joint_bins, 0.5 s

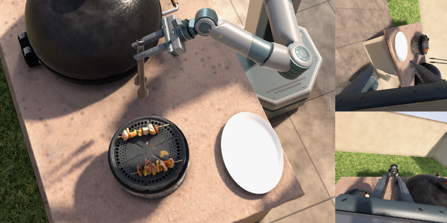R joints 94 9 60 117 105 57 -33, 271 -816 557, -17 -89 -43, -98 19 0, 33. L joints 88 23 -83 70 -56 71 -151, 699 -20 312, -15 -69 -71, -15 -69 71, 128. Torso joints 864. Camera 1067 -931 2080, -34 8 -94, 36 93 -5

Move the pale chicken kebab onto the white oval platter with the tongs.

126 135 123 62 91 125 201 63 128 128 128 128 128 128 128 255 128
